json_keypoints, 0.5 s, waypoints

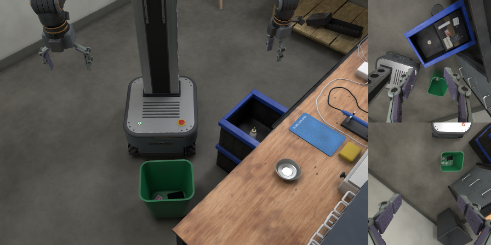R 532 -216 1014, 0 0 -100, 0 100 0, 106. L 245 492 824, 0 0 -100, 94 34 0, 60. Camera 1312 126 1730, -62 0 -79, 1 100 -1
{"right": {"points": [532.0, -215.4, 1134.3, 531.8, -278.6, 1014.5, 531.9, -152.7, 1014.2]}, "left": {"points": [245.2, 491.8, 944.3, 282.5, 505.7, 824.2, 207.4, 478.2, 824.4]}}

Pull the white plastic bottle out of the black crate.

{"right": {"points": [531.5, -215.8, 1000.9, 531.3, -278.9, 880.9, 531.4, -152.9, 880.8]}, "left": {"points": [245.7, 491.3, 810.7, 283.0, 505.1, 690.6, 207.9, 477.7, 690.7]}}
